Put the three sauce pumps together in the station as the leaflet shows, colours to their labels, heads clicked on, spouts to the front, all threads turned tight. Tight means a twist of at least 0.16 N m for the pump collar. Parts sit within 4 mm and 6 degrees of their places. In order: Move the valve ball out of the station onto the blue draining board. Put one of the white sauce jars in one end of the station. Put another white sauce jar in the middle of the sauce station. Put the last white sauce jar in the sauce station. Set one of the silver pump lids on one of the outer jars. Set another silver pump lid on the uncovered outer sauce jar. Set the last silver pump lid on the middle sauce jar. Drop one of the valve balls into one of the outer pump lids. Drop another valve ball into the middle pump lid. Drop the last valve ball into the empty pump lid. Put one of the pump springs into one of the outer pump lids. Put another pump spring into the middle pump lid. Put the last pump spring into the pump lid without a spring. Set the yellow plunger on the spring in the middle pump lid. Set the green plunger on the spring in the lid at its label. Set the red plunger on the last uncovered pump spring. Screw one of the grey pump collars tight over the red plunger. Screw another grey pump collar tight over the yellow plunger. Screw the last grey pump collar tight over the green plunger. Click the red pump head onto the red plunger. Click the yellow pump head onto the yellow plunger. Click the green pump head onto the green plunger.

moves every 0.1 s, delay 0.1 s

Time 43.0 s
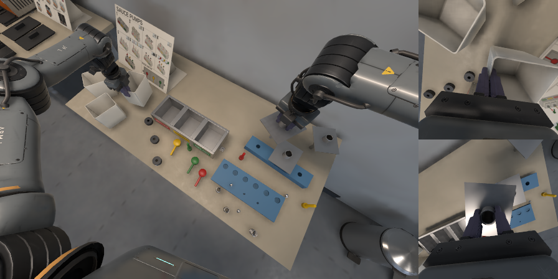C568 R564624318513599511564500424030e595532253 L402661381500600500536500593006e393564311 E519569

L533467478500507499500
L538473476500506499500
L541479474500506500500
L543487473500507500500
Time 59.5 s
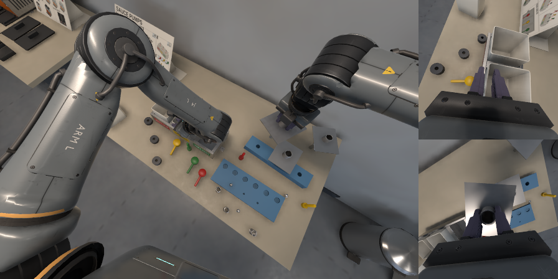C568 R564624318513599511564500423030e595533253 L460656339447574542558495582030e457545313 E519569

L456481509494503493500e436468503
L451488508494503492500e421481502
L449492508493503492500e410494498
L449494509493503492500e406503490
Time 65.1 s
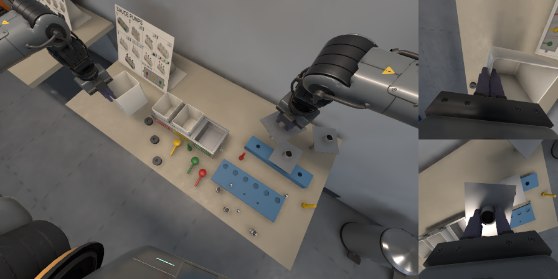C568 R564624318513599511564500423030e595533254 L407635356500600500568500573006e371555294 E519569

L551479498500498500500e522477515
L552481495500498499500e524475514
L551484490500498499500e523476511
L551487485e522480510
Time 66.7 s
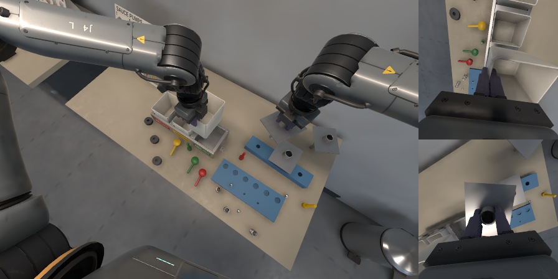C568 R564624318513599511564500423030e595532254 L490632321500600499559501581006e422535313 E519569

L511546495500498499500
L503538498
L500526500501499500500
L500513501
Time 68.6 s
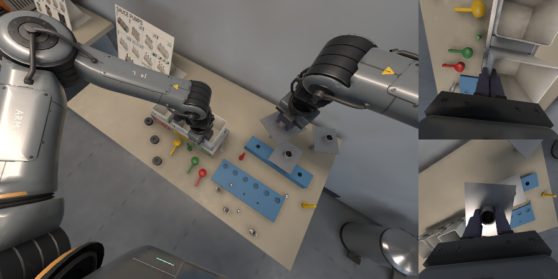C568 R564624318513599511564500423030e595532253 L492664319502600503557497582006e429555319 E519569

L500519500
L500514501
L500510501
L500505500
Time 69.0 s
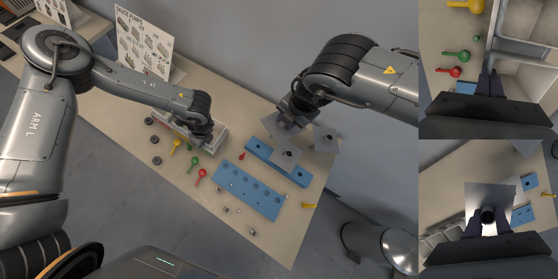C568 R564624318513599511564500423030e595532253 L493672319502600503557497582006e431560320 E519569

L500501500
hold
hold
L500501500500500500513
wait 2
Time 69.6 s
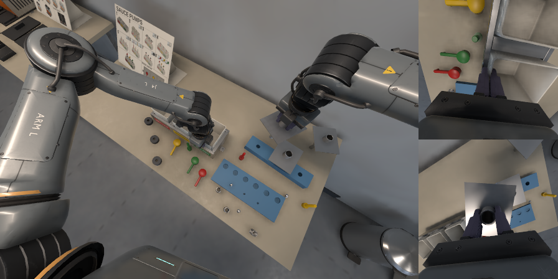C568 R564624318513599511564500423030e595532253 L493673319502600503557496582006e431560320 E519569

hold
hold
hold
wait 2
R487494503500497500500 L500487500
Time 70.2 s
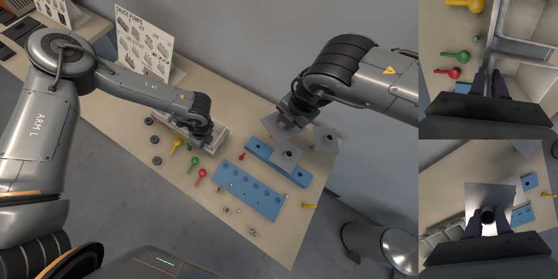C568 R564624318513599511564500423030e595532253 L492673319502600503557496582019e431561320 E519569

R472489505500493500500 L499473500
R458492508500491500500 L494466500
R450499509500489500500e468496519 L487467498500500501500e484476495
R446503510500488499500e463498520 L472476493e472480494
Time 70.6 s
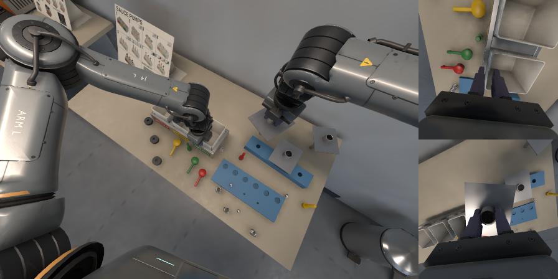C568 R547621322511599513574500433030e585531260 L490660318502600503557496582019e425552319 E519569

R446504510501489500500e462502519 L457486490499500501500e458488492
R445506509500489500500e462504517 L449495489e452496490
R446506509500488500500e459505516 L449501488499500501500e448507488
R446506510500488500500e458506514 L449505488e446515484
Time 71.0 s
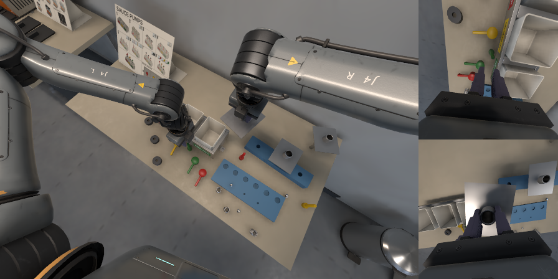C568 R523624326509598515585500447030e567532268 L469657314501600502557498582019e405550314 E519569

R447508510500489500500e457508512 L450506488499500501500
R453516508501490500500e461512511 L451507489499500501500e450516476
R462525507501491500500e468517509 L455509491e453521474
R479534504500494500500 L468513492499500500500
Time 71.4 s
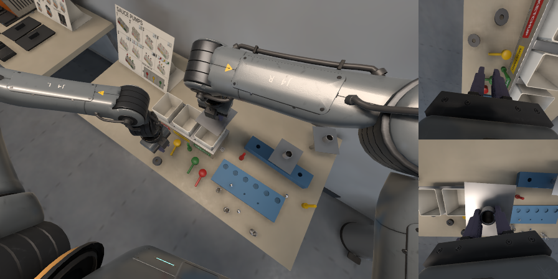C568 R502631330507598516592500461030e550538273 L448660309500600501557499582019e382558305 E519569

R494538501 L481513495
R502532501 L492508499
R502522500 L498502500500500501500
R501510500 L500500501
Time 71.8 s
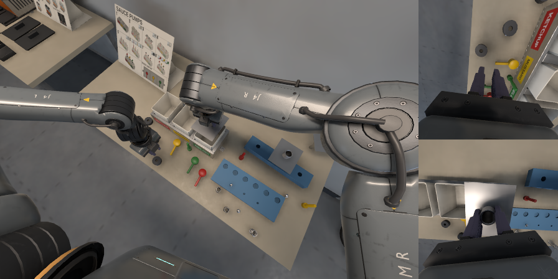C568 R501645331507598516593500463030e548547276 L442663308500600500557500582019e377561301 E519569

hold
R501499501
hold
hold
hold
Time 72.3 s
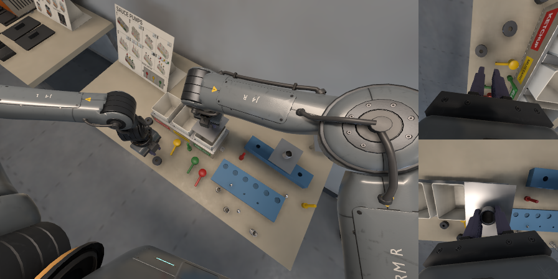C568 R501646331507598516593500463030e548547276 L442663308500600500557500582019e378561302 E519569

hold
R499510500
R499520500500499501500
R499526500500498501500
R501525500
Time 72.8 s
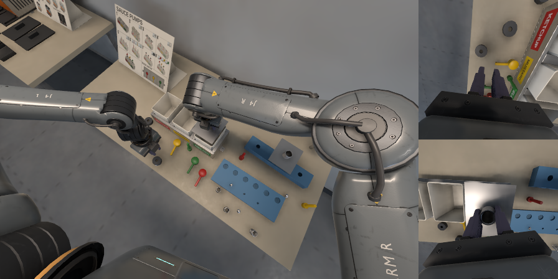C568 R501654331506598516593500464030e548552277 L442663308499600500557500582019e378561302 E519569

R500521500
R499515500
R500510500
R500508500
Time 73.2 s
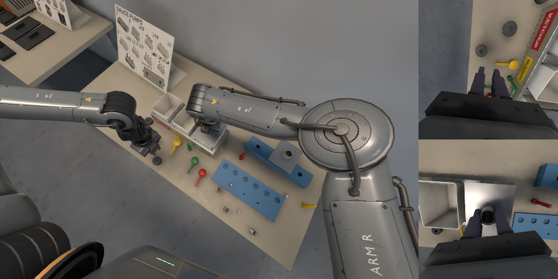C568 R501661331506598516593500464030e547557278 L442663308499600500557500582019e378561302 E519569

hold
hold
R500499500
hold
R500500500500500500515
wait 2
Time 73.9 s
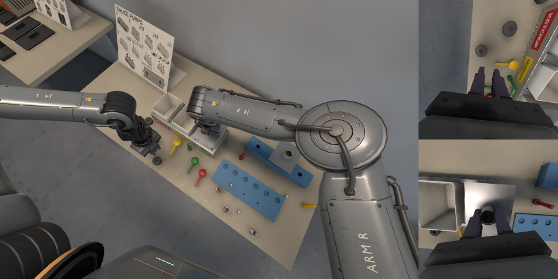C568 R501663331506598516593500464030e546558278 L442663308500600500557500582019e378561302 E519569

hold
hold
hold
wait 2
R500498500 L500498500
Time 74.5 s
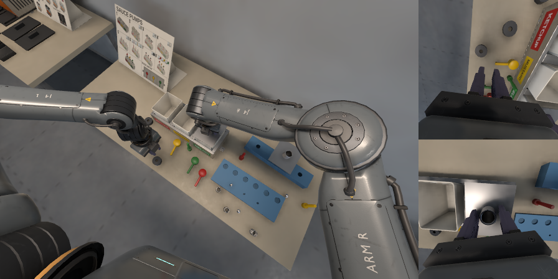C568 R501663331506598516593500464045e546558278 L442663308500600500557500582019e378561302 E519569

R500492500e500494500 L500492500e499492500
R500484500e500486500 L500484500e499484500
R500477501e500479500 L500477501e499479499
R500477500e500479500 L500477500e499480499
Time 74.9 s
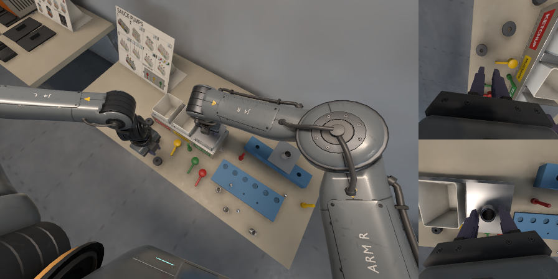C568 R501662331506598516593500464045e547556278 L442662308500600500557500582019e377559301 E519569

R500479500e500481500 L500479499e499481499
R500483500e500483500 L500483499e500483500
R500484500e500483500 L500484500e500483500
R500485500e499484500 L500485500e500483500
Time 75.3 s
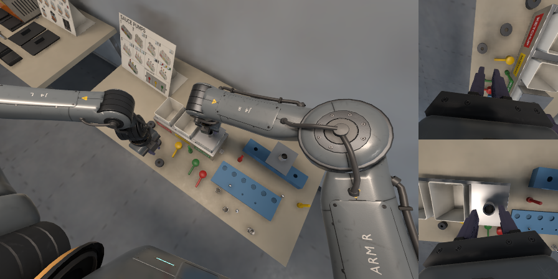C568 R501661331506598516593500464045e547556278 L442661308500600500557500582019e377559301 E519569

R500486500e500486500 L500486500e500485500
R500487500e500487500 L500487500e500487501
R501491500e499489501 L500491500e501487502
hold
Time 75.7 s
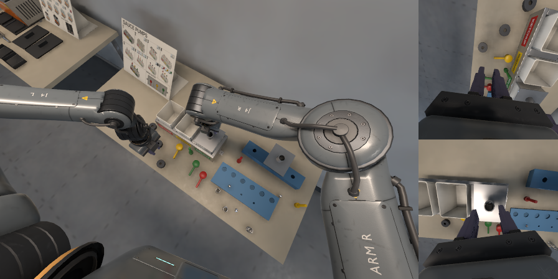C568 R501661331506598516593500464045e547557278 L442662308500600500557500582019e378560301 E519569

hold
hold
R499499500
hold
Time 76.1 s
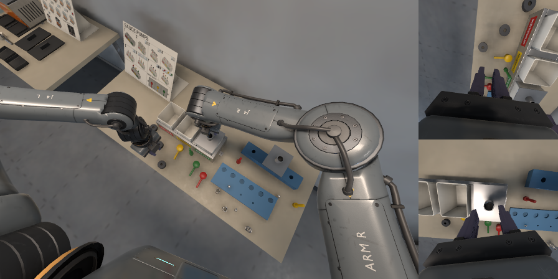C568 R501663331506598516593500464045e547559278 L442664308500600500557500582019e378561302 E519569

B499496497
R500500499 B498485489
B496471478
B493458467
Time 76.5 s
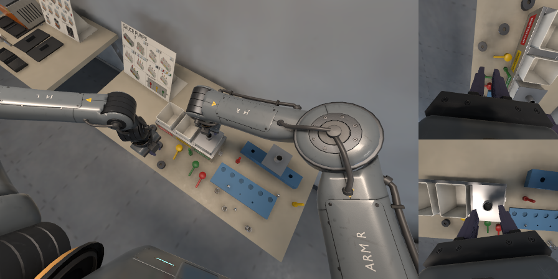C568 R500663331506598516593501464045e550559276 L442664308499600500557500582019e381561302 E519569

B491449460
B490444456
B489443456
L500500500 B490445458
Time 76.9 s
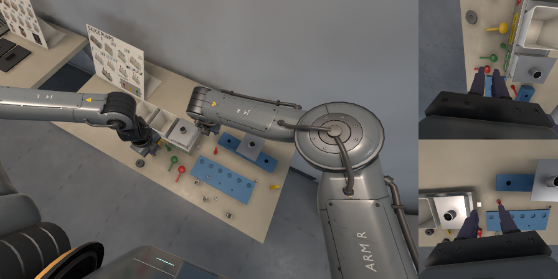C568 R501663331506598516593500464045e551559275 L442664308500600500557500582019e382561302 E519569

B492452463
B494463471
B496477481
B498490492
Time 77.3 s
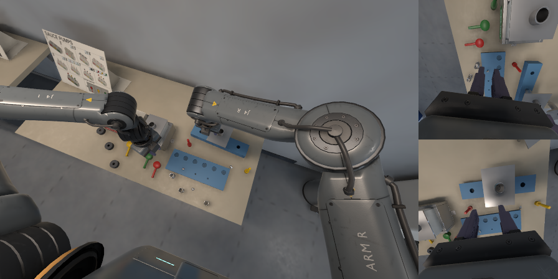C568 R501663331506598516593500464045e548559277 L443664308500600500557500582019e379561302 E519569

hold
hold
hold
hold
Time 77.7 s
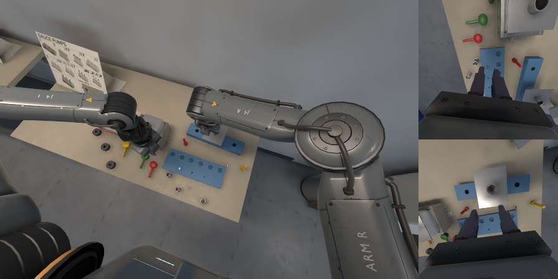C568 R501663331506598516593501464045e547559278 L442664308499600500557500582019e378561302 E519569

R501500500
hold
hold
R508488499499500500500 L510495507502506502534
R517475498 L521490514504513505500
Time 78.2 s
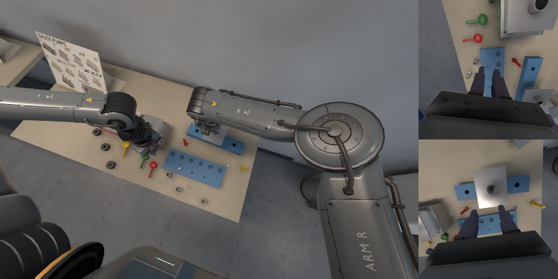C568 R501663331506599516593500464045e548558278 L443664308499600501558500581019e380560303 E519569

R530467499498500501500 L534493522506519507500
R538465498497500501500 L540499527507522508500
R542466497497500501500 L543503528508523507500e560493525
R542467496497500501500 L543504528509523506500e558495519
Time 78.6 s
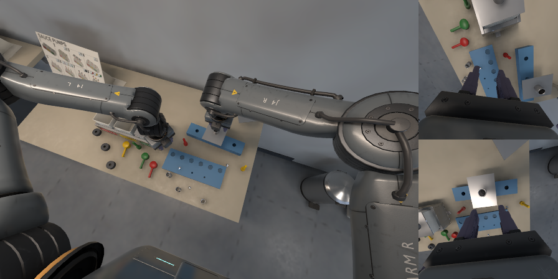C568 R515648330505599513593500464045e563547274 L458662318491599512579500561053e404557315 E519569

R542467496497500501500 L543505528510523505500e554498513
R543467497497500501500 L545505529511523504500
R544468496497500501500e528478482 L545505529511523504500
R543467496497500501500 L545504529511523503500
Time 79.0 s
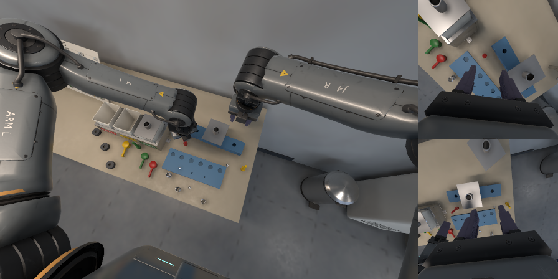C568 R534633328503600509593501464045e577536266 L478663331491595530596500529053e427556319 E519569

R543468497497500501500 L545505529511523501500
R543468496497500501500 L545505529511523500500
R543467497497500500500 L546504529512524500500
R543468497497500500500 L547504528511524499500e516511500
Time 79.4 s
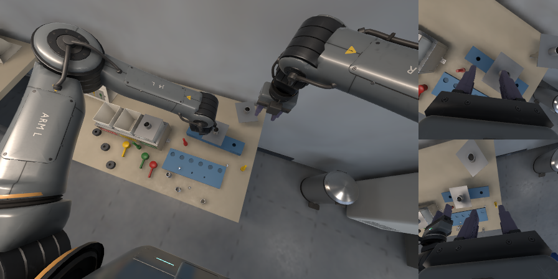C568 R553619326501600505593501464045e587529258 L498666343503588547600500494053e440559319 E519569

R542470497497500501500 L547504527509523497500e508514501
R540474497497500501500 L546504527508523497500e505513500
R533484497 L546505527505524498500e503518500
R524495498499500500500 L546506526501523498500
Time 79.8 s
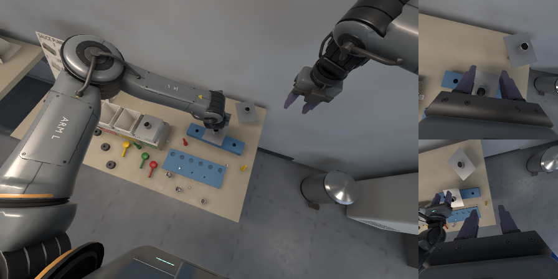C568 R571607324500600501593500464045e591525252 L520669355523581553591501459053e444567319 E519569

R512501499 L545507524500523499500
Re501500500 L546505524500524499500e520518496
L544508523500523499500e522523493
L538512521500521499500e526526490
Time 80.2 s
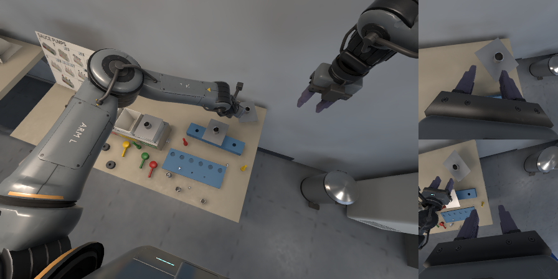C568 R576606324500600501594500465045e592524251 L540671365541581542571501430053e454574317 E519569

L528513515500516499500e523527490
L516513509500511499500
L506508504500506500500
hold
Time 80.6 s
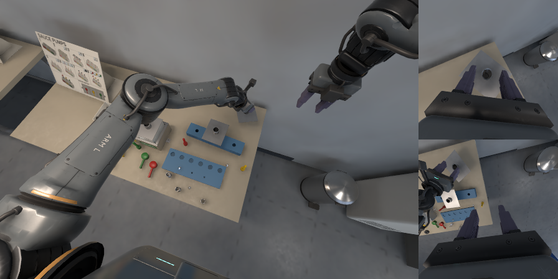C568 R576607324500600501594500465045e592525251 L551677371549581532554500416053e462583313 E519569

L499500501
hold
hold
hold
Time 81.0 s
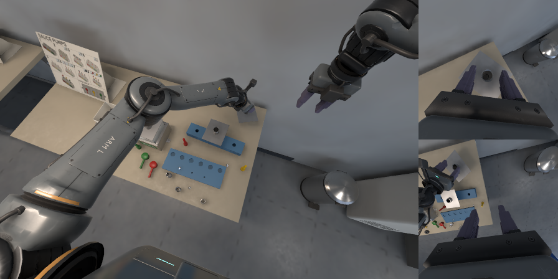C568 R576607324500600501594500465045e592525251 L551677371549581532554501416053e462583313 E519569

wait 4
L499500500
hold
hold
hold
L501508500499500499494
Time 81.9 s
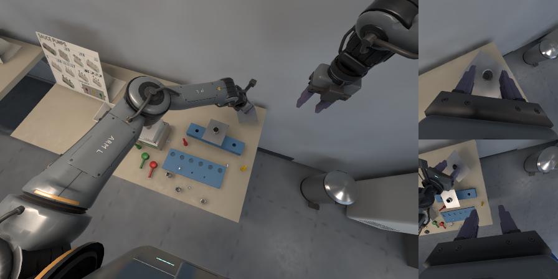C568 R576607324500600501594500465045e592525251 L551677371549581532554501416053e462583313 E519569

L502516500499501499492
L502520499
L501518499500500500496
L500516500
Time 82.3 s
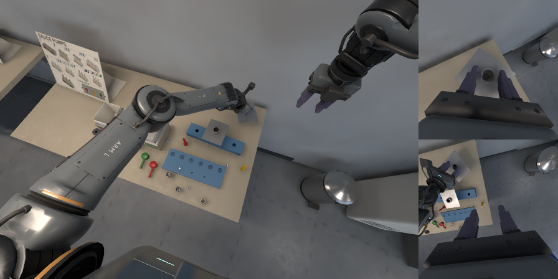C568 R576607324500600501594500465045e592525251 L552684371550581531553499415044e465589310 E519569

L500512500
L500507500
hold
hold
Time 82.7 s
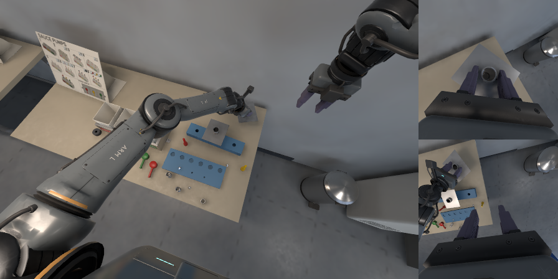C568 R576607324500600501594500465045e592525251 L552688371550581531553499415044e466592308 E519569

L500500500500500500478
hold
hold
hold
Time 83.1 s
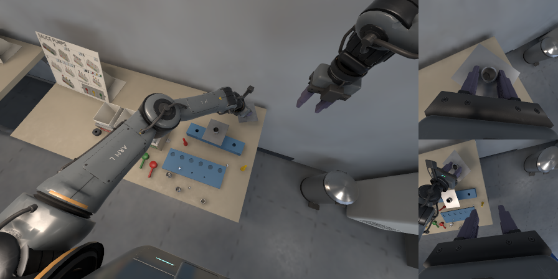C568 R575607324500600501594500465045e592525251 L552688371550581531553499415031e466592308 E519569

hold
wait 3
L500486500
L498473500500499500500
L491465503500496500500
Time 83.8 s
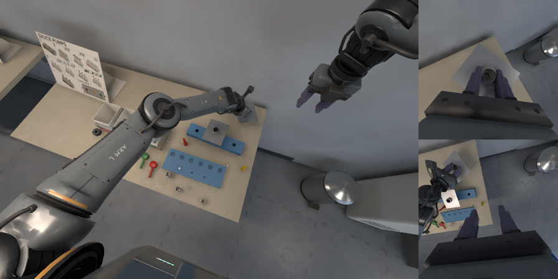C568 R576607324500600500594500465045e592525251 L552684370550581531553499415031e463587311 E519569

L481467502500491500500
L467471502500485500500
L454476502500480500500
L447480502500478500500
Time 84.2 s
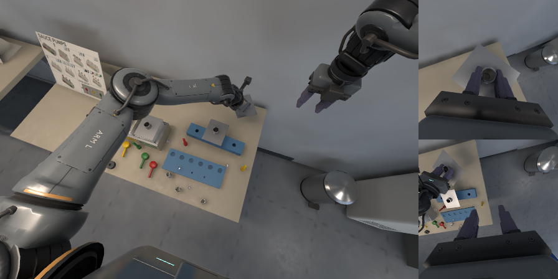C568 R576607324500600501594500465045e592525251 L540671371543581540568500426031e448575318 E519569

L445484501500477500500e462485506
Re500500499 L444487501500477500500e465487504
L444487502500477500500e467489502
L443487502500476500500e469492501
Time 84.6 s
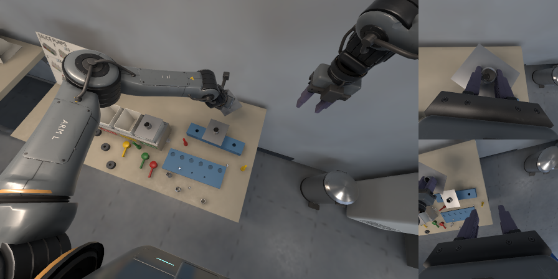C568 R576606324500600501594500465045e592525251 L516663372527581552589500454031e431569320 E519569

R500499500 L443487501500476500500e472492500
L443488501499477500500
L442489500499477501500
L442488500500476501500
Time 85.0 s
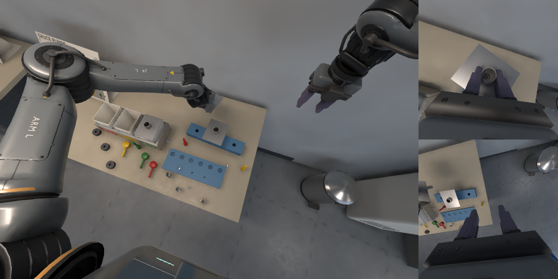C568 R576606324500600501594500465045e592524251 L491657373508581558599499487031e419566319 E519569

L443488500500476500500
L442488500500476500500e479494495
L441489499500476501500e482493495
L442491499500476501500e485489495
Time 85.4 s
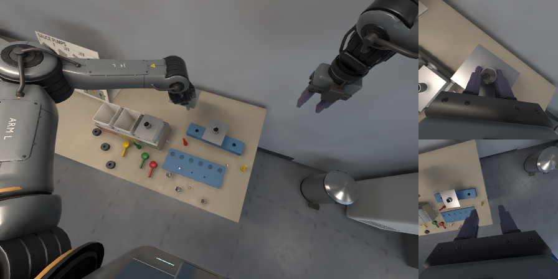C568 R576606324500600501594500465045e592525251 L466652373487581558597499523031e409564317 E519569

L442494498499476500500e486486495
L441495498499477500500e486482494
L441496498500477501500e487486494
L442496497500476501500e488488494
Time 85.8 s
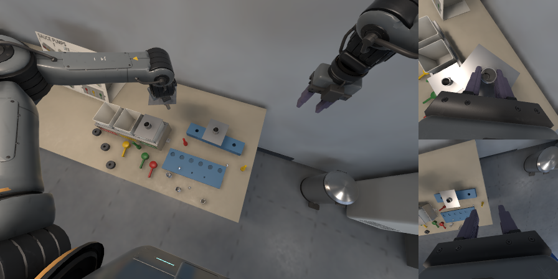C568 R576606324500600501594500465045e592525251 L440649372468581549584500555031e402558315 E519569

L443497497500477500500e485493493
L442496497500477500500e482498492
L443497497500477501500e484502493
L444497496500477501500e485502493
